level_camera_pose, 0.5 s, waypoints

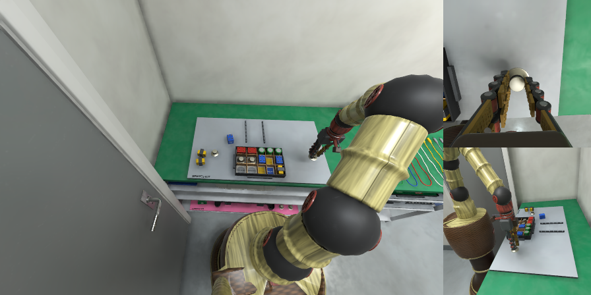R 494 786 469, 0 100 1, 100 0 -5, 24. Base. Camera 1736, 0 84 54, 100 0 0
R624697367500600501600500495024 B500500500

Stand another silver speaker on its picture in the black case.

R601689363500600500600500495019
